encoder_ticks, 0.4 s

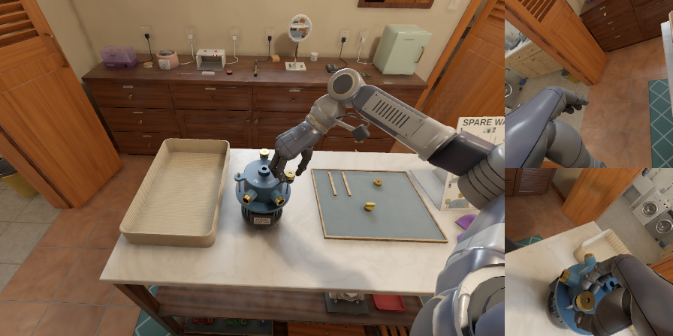R joints 49 86 -82 74 120 -85 -72, 485 -188 206, 0 0 -100, -13 99 0, 32, tips 15 23 125, 24 69 125, 7 70 126, -10 40 66, -21 39 59. L joints 95 87 -58 112 77 -91 32, 379 441 308, 0 0 -100, -94 -35 -1, 96, tips 15 12 123, 21 -106 124, 4 -106 125, -13 -107 122, -28 -104 102. Torso joints 627. Base. Head -12 45. Camera 100 -4 636, 70 -15 -70, -21 -98 1
2611,3028,1117,2894,3414,1076,1227,32,15,23,125,24,69,125,7,70,126,-10,40,66,-21,39,59,3130,3034,1393,3325,2925,1013,2417,96,15,12,123,21,-106,124,4,-106,125,-13,-107,122,-28,-104,102,627,0,0,2048,1913,2561

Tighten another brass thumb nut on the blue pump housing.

2475,3043,1105,2729,3427,864,907,32,14,23,125,24,69,125,7,71,126,-10,40,66,-21,39,59,3134,3028,1389,3332,2921,1015,2418,96,15,12,123,21,-106,124,4,-106,125,-13,-107,122,-28,-104,102,631,0,0,2048,1913,2561
